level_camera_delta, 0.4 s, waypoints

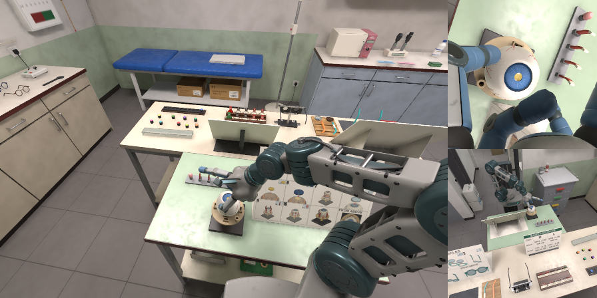R 18 561 358, -39 90 22, 49 0 87, 77, tips 0 -47 158, 126 0 136, 0 49 158, 24 0 99. Base. Camera 733, 0 69 72, 100 0 0

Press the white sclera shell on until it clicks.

R500500500500500500463t500523499i500500500m500485501r500500500 B500500500
